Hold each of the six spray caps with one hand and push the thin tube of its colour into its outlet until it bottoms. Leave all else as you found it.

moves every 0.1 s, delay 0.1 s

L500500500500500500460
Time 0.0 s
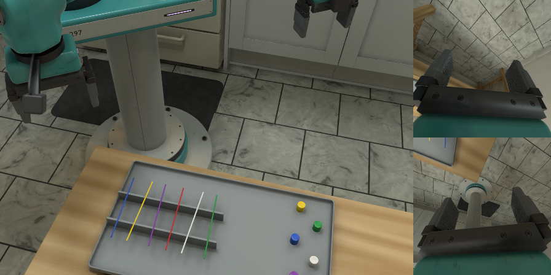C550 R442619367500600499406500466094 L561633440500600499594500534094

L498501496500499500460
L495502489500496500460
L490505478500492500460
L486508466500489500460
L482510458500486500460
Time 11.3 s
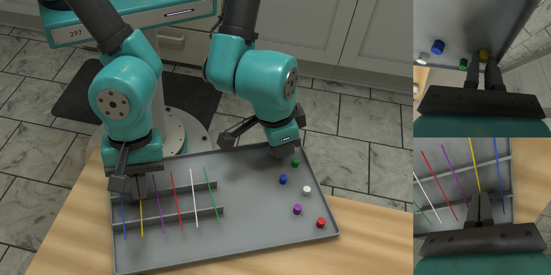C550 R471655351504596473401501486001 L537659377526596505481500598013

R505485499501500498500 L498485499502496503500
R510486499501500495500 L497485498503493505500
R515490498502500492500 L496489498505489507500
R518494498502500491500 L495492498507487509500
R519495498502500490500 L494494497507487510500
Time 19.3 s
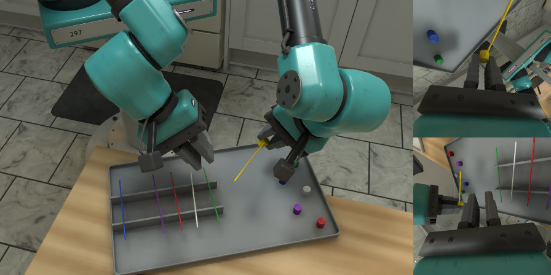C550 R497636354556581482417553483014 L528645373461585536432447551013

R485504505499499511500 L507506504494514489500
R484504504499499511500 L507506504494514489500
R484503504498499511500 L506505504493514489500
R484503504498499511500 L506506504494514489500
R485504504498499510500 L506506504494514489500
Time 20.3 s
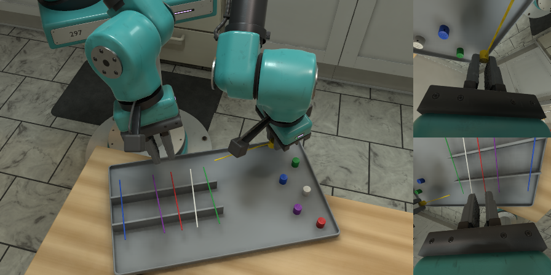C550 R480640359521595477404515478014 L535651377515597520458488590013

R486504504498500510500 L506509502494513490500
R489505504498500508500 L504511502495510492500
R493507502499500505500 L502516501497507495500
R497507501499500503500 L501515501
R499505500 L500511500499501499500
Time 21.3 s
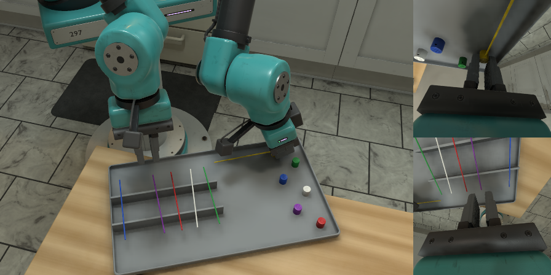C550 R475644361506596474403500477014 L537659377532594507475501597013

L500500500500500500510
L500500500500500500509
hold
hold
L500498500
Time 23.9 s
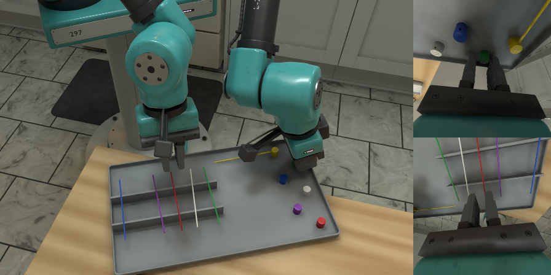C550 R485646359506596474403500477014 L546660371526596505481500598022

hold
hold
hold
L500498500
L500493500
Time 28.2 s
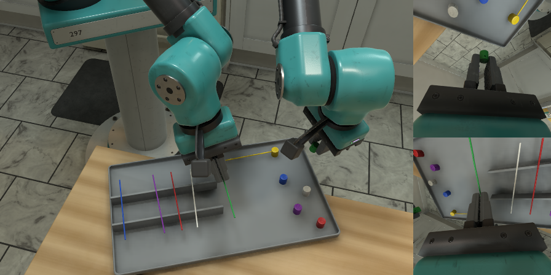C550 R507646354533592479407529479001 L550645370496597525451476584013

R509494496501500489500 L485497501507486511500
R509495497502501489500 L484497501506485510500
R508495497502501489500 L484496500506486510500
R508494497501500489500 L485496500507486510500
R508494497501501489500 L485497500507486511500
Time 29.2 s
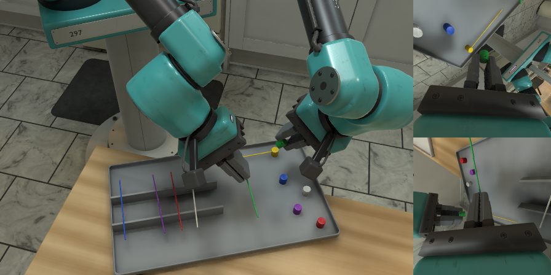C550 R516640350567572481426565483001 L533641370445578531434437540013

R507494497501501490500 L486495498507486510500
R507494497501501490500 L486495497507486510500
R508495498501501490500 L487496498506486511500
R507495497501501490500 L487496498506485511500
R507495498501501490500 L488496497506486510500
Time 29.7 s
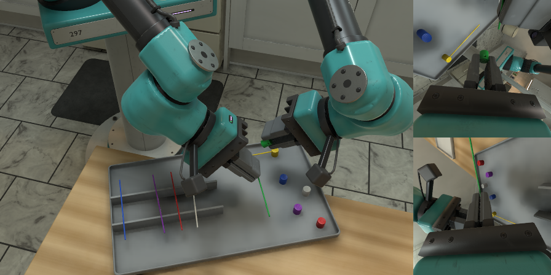C550 R521637349579559480439578486001 L525639369424561522441421514013

R506495499500501491500 L488495497506488509500
R504496501500501493500 L491497498505490507500
R501497503500500496500 L496498499503494504500
R500499504500500498500 L499500499501498502500
hold
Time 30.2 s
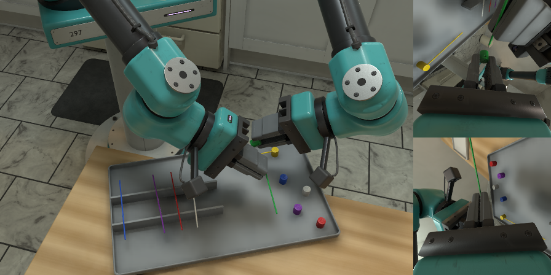C550 R523635349585548479448585487001 L521637368414549513450413498013

hold
hold
R499501506
R498501512
R499500510
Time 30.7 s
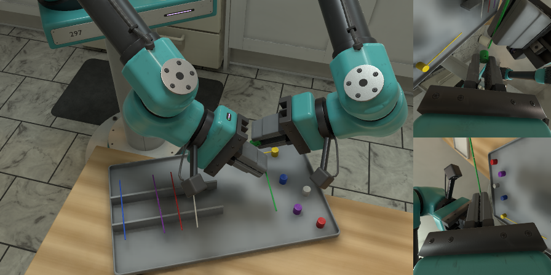C550 R522635351585548479449585487001 L521637368414549513450413498013

R499501506
R499501504
R499500503
R500500505500499500500
R500500506
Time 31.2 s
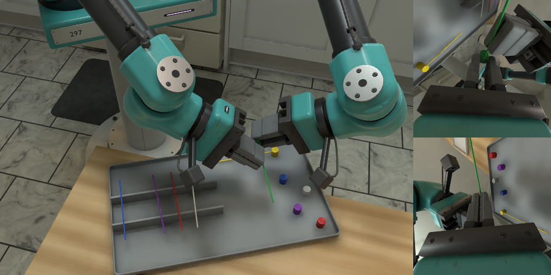C550 R522636354585548479449585487001 L521637368414549513450413498013

R499501507
R499501508 L500500499
hold
hold
hold
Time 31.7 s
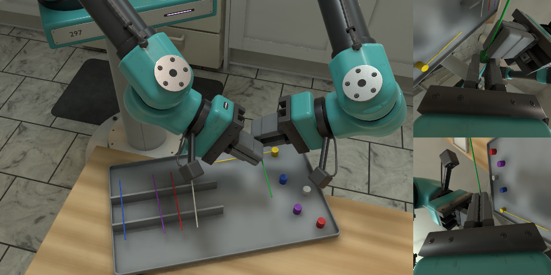C550 R522636356585548478449585486001 L520638368414549514450413498013

hold
R500500500
R501500497
R501500497
hold
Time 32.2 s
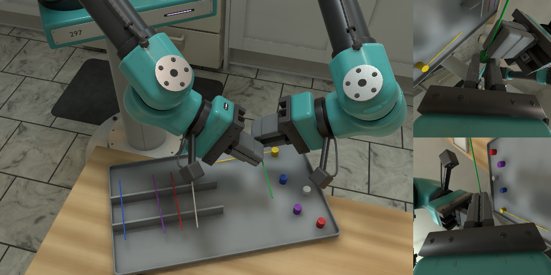C550 R522636355585548479449585486001 L521638368414549513450413498013

hold
R500500499500500500513 L500500501500500500500
hold
hold
hold
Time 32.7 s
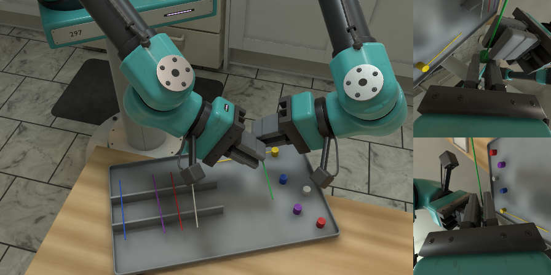C550 R522636355585548480449585486014 L521637368414549512450413498013

R499499500
R496497497
R492495494
R486493491500500502500 L501501500499502498500
R482494491500500504500 L503502501498505496500
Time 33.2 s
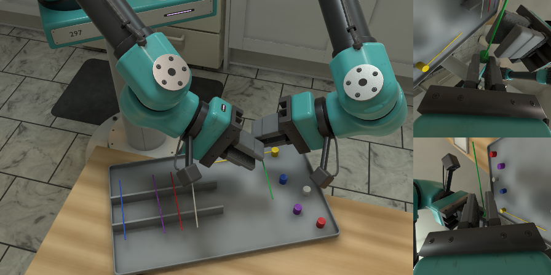C550 R518634353585549480448584486014 L521638368415550513449414499013

R480498494500500506500 L505504502496509493500
R480503497499499509500 L507506503495512491500
R480505498499499511500 L508507503495514489500
R482507499500499511500 L508506502495514489500
R481506499500499511500 L508506502494514489500
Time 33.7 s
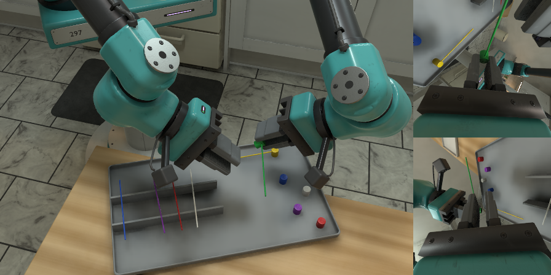C550 R508635351576562480435575485014 L525640369428565525438424519013

R481506499499499511500 L509506503494514489500
R481506500499499511500 L509506503494515488500
R481506499499499511500 L509506502494515488500
R480506499499500511500 L509506502494514489500
R480506499499500511500 L509505502495513489500
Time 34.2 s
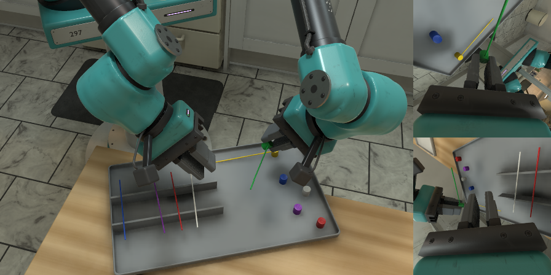C550 R497638350563576481422560483014 L530644370451581533432441544013

R480506499499499511500 L509505501495514489500
R480506499499499511500 L509506501494514489500
R480506500499500511500 L509506502494514489500
R480506500498500511500 L509505501494514489500
R480506499498499511500 L510506501494514489500
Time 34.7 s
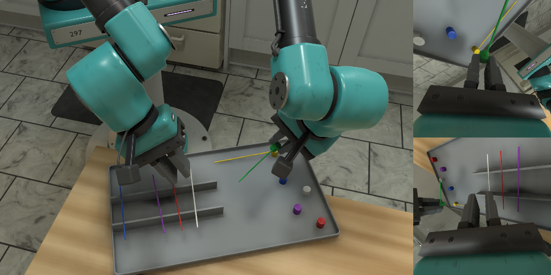C550 R486641350546586480412543481014 L535647371478592533437461567013

R480506499499499511500 L510506501494514489500
R479506499499500511500 L510506501494514489500
R479506499498500511500 L510506500494514488500
R479506500498500511500 L510506500494514489500
R479505500498500511500 L509506500494514489500
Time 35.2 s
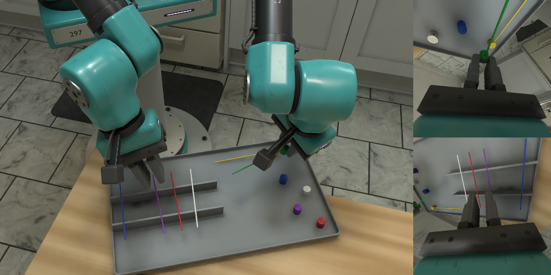C550 R476644350530593478406526479014 L540650371503597526449479583013

R480505499498499511500 L509506500494514489500
R479506499498499511500 L509507500494514489500
R480506499498500510500 L510508500495513490500
R482507500498500510500 L509510500495512490500
R488508500499500507500 L506513500496508493500
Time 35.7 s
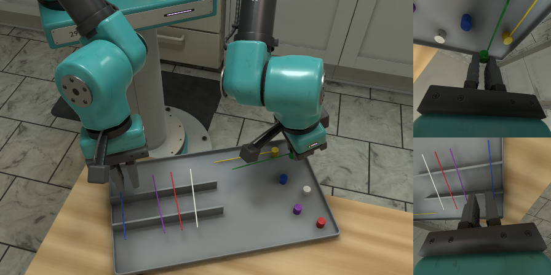C550 R465647349511596475403506478014 L545654371527596512470496595013

R493508500499500504500 L503516500498505497500
R497506500 L501514500499502499500
R499503500 L500507500
L500502500
hold
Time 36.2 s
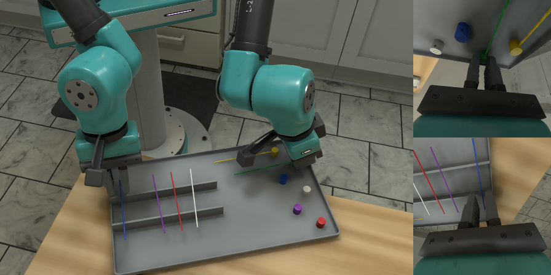C550 R462650349506596474402500478014 L546659371532594507476501597013

hold
hold
L500500500500500500510
L500500500500500500509
hold
hold
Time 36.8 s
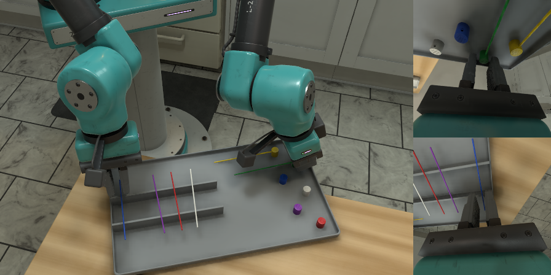C550 R462650349506596474402500478014 L546659371532594507476501597022

L500498500
R500501500 L500495500
L498489498
L495482493500501501500
L491483487500502503500
L487491480500503505500
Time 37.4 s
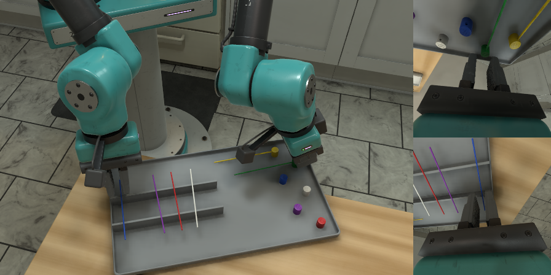C550 R462650349506596474402500478014 L544653369531595507477501597022

L486500479499503505500
L489505484499503503500
L494507492
hold
L500501499
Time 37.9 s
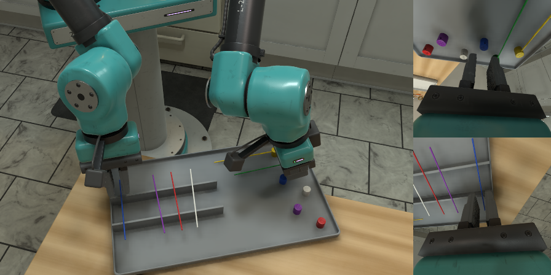C550 R462650349506596474402500478014 L539654361526596505481500598022

hold
hold
R501506500 L500506500
R501512499500501500500 L500512500
R501514499 L500514500
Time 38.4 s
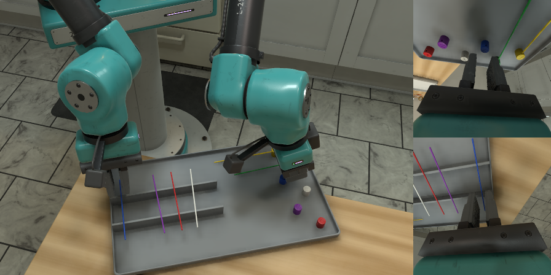C550 R463652349506596474402500478014 L539656361526596505481500598022

R500510500 L500510500
hold
hold
R500500500 L499500500
hold
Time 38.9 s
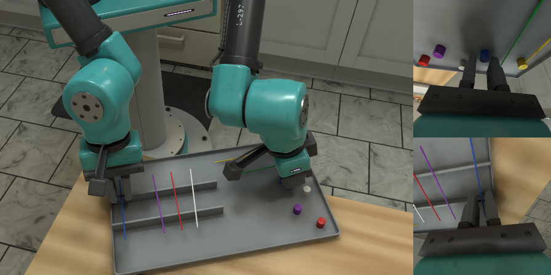C550 R463656349506596474402500479014 L539659361526596505481500598022

hold
hold
R500500500500500500486 L500500500500500500478
hold
hold
hold
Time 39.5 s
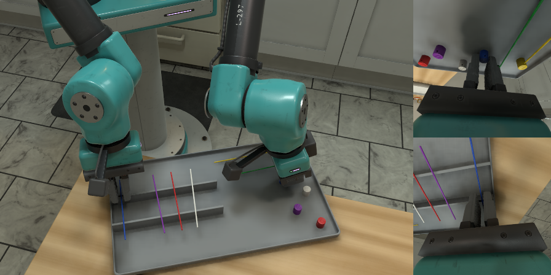C550 R463656349506596474402500479001 L539659361526596505481500598013

hold
hold
R500498500 L500498500
R500493500 L500493500
R503488500501500499500 L499488500501499501500
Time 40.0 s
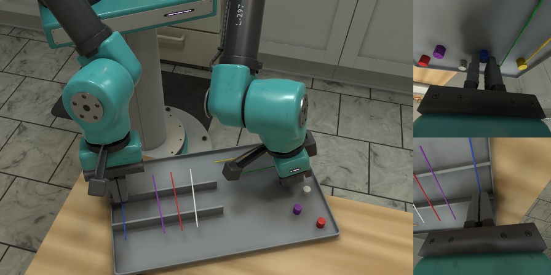C550 R463655349506596474402500479001 L539659361526596505481500598013

R508485500501500497500 L498485501502496503500
R513487499501500494500 L497485503504491506500
R518490499501501491500 L495488504505488509500
R521494499502501489500 L493492504506487510500
R523495499502500489500 L492493504507486510500
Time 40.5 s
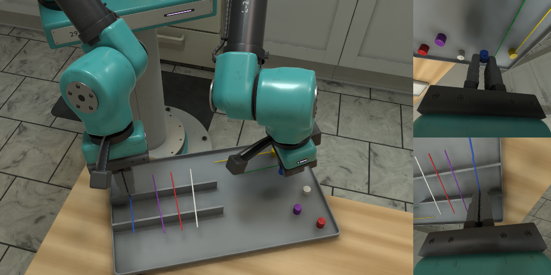C550 R470648349518595476403513480001 L537651363512598515466490593013

R523495499502500489500 L492494504507486510500
R523494500502501489500 L493494503507486510500
R523495500502501489500 L493494503507486510500
R522495500501501490500 L492494503507486510500
R522494499501500489500 L493493503506486510500
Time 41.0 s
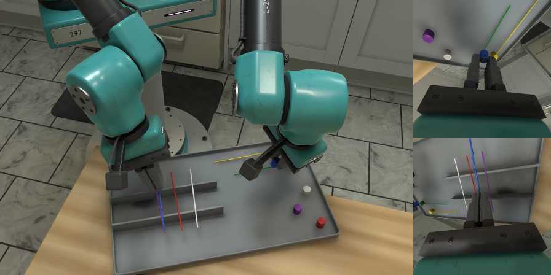C550 R482646349535591478407531481001 L533648364491596527448473581013

R522494499501500489500 L493495504507486511500
R522495499502501489500 L493495503507486511500
R523495500502501489500 L493494503507486510500
R522495500501501489500 L493494503507486510500
R522494500501501489500 L493494502507486510500
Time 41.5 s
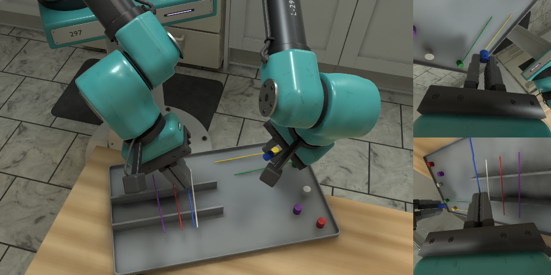C550 R494643348553583480415550483001 L529645366465588533436452560013

R521494499501501489500 L493494502506486510500
R522494499501500489500 L493494502506485510500
R522494500501500489500 L494494502507486510500
R521495500501501489500 L494494501507486511500
R521495499501501489500 L493494501507486511500
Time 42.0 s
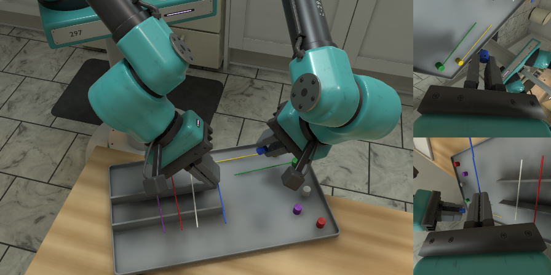C550 R506640348568570480427566485001 L525642367442575531434434536013

R521494499501501489500 L493494501506486510500
R521493500501501489500 L494494501506486510500
R521494500501501489500 L495493500507486510500
R520495500501501489500 L495494500507487510500
R518495501501501490500 L495494500506487509500
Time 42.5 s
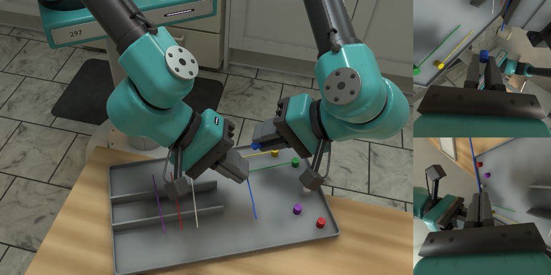C550 R517637348580556479441580488001 L522639368422559521442419509013

R514496503501500492500 L497495500504490507500
R507498505500500495500 L498497500502494504500
R502499504
hold
L500500500
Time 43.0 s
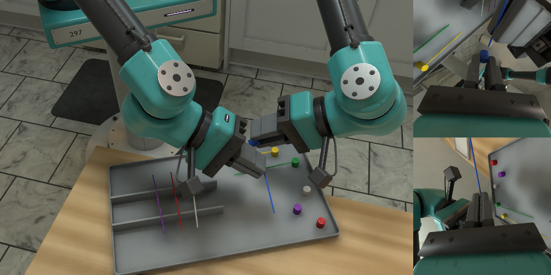C550 R522635349585548479449585489001 L520637368415551513449414498013

hold
hold
R499500507499500500500
R498501513497500500500
R498501511
R499501506
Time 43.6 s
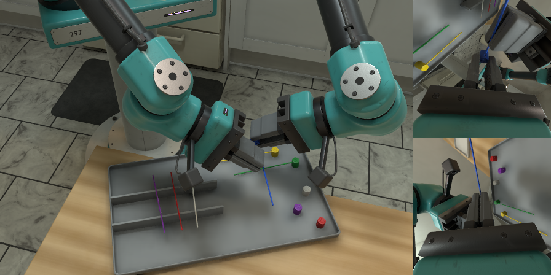C550 R522636353585547477449585487001 L520637368415551513449414498013

R500499503
R500500504
R499500505
R499501506
R500501507
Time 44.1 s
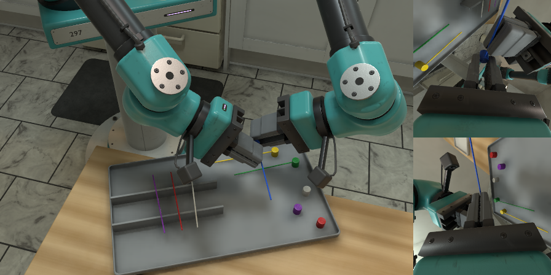C550 R521636355585547477449585486001 L520637368415551514449414498013

R500501507
R500501506
hold
hold
R500500500
R501500498
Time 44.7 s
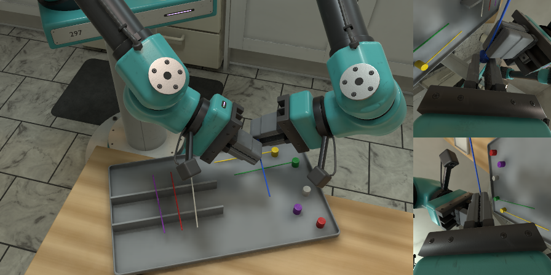C550 R521636356585547477449585486001 L520637368415551514449414498013

R501500498
hold
R500500499
hold
R500500499500500500513
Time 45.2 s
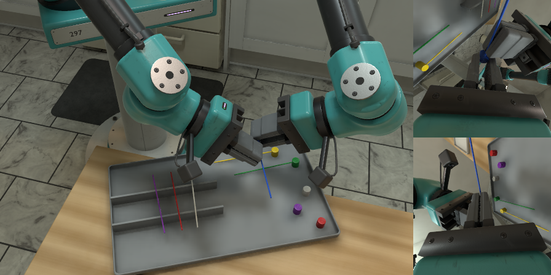C550 R521636355585547478449585487001 L520637368415551513449414498013

hold
R500500500
hold
R499499500
R496497497
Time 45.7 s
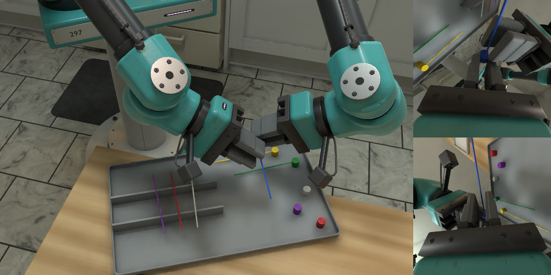C550 R521635355585547478449585486014 L520637368415551513449414498013

R492495494
R487493492500500501500 L501501500499502499500
R483493492500499504500 L502502500498505496500
R483496495501499508500 L503504500496509493500
R485500499501500510500 L504506500495513491500
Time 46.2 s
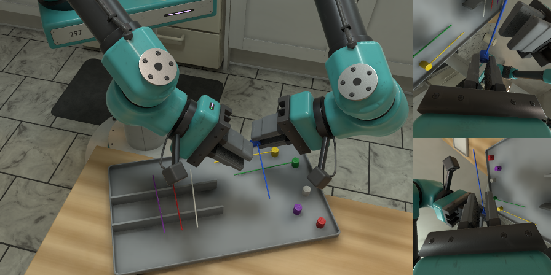C550 R514632352583552479445582486014 L521638368419556518444417505013

R487503502501500511500 L504506500495514490500
R486503502501500511500 L505506500494514489500
R486502502501499512500 L506506500494514489500
R486503502500500512500 L505506499495514489500
R486503502499500512500 L506506499494514489500
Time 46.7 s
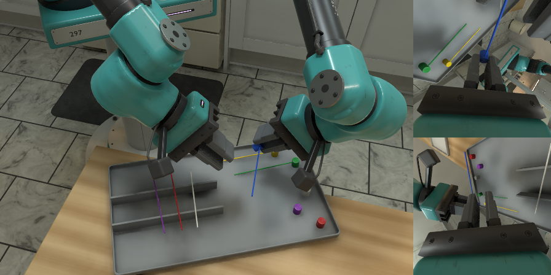C550 R506634353569570480428568487014 L524641367440574531433433532013

R485503502500500511500 L506506499494514489500
R485503502500500511500 L506505499494514489500
R485503502499500512500 L506505499494515489500
R485502502499501512500 L507505498494514489500
R484502502499501511500 L506506498494514489500
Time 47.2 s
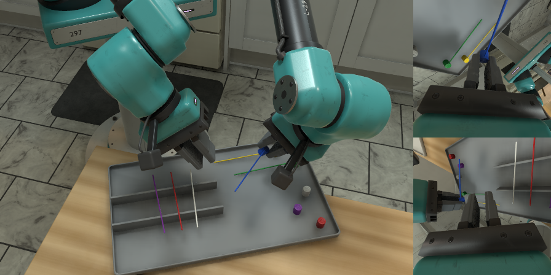C550 R498635354554582480416553487014 L528644367463586534433449554013

R484503502498500511500 L507506497494514489500
R483504502498500511500 L507506497494514489500
R483503502497501510500 L507506497494514489500
R483503502497501510500 L507505497494514489500
R483504503497501511500 L508506497494514489500
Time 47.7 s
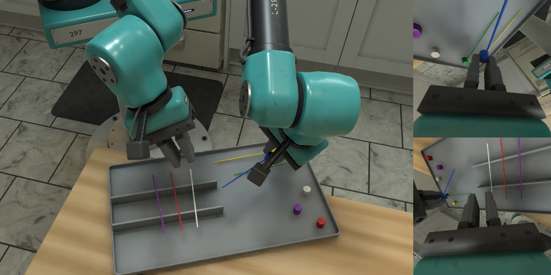C550 R488637355535590475407533486014 L532647365493595530443472577013

R482504503497501511500 L508506496494514489500
R481503503496501510500 L507506496494514489500
R481504503496501510500 L507506496494514489500
R482505504496501510500 L508507496494514490500
R481505504495501510500 L508508496494514490500
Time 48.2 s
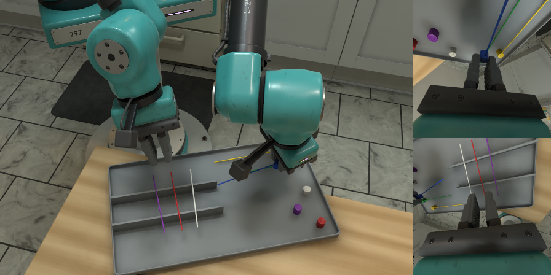C550 R478640357517593469402513487014 L536651363518597518462490592013

R480506505495501510500 L508509496494513490500
R482507505495501509500 L507511496495512490500
R488508503496500506500 L505515497497509493500
R493508502498500503500 L502516498498505497500
R497506501 L501513500
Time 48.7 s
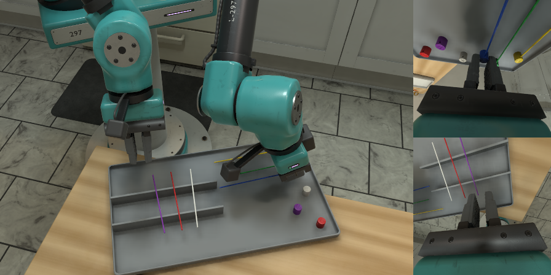C550 R471643359506592462401501487014 L539657361532595507477500597013

R499503500 L501507500
R500501500
L500500500
hold
hold
L500500500500500499510
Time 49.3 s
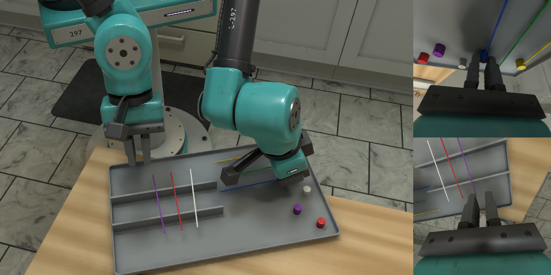C550 R471644359506592462401501487014 L539659361532595507477500597013

L500500500500500499509
L500500500500500500500
hold
L500498500
L500495500
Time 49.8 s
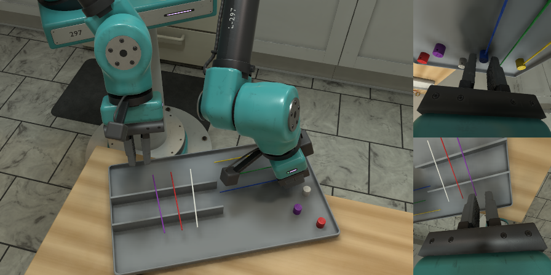C550 R471644359506592462401501487014 L539659361532594507477501597022

R504501499 L503488498500501501500
R510503498 L507481495500504502500
R520506497 L514482491500507503500
R529508495 L520492486499510504500
R530508495 L521501485499510504500
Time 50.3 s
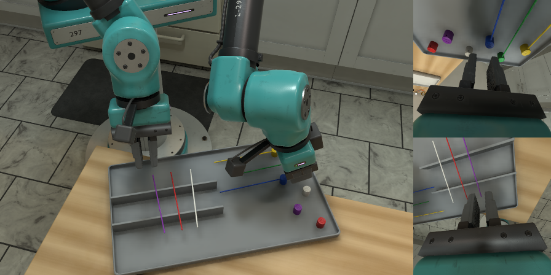C550 R477646358506592462401501487014 L543652358530595504485500599022

R522505496 L515506489500508503500
R512502498 L508507494500505502500
L504504498
hold
hold
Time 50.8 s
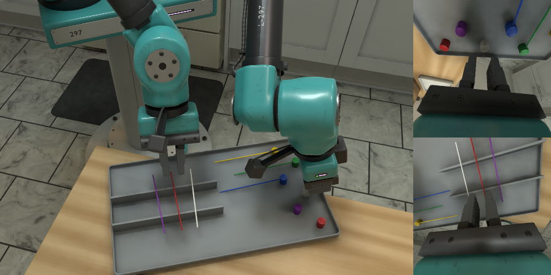C550 R486647357506592462401501487014 L549654354526597501495500600022

hold
L499507500
L499513500
L500514500
L500510499
